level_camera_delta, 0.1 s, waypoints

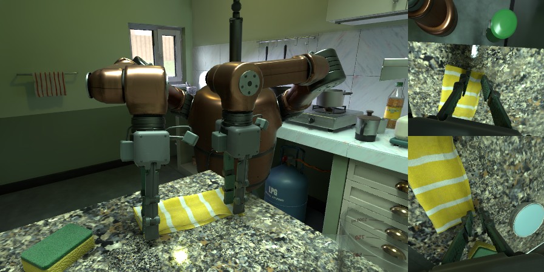R -107 299 411, 0 97 -24, 38 -22 -90, 19. L 66 302 505, -1 100 1, 38 2 -92, 33. Camera 1236, 0 28 96, 100 1 0

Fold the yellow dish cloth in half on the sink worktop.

R494468513500500500501 L513467515500500500499
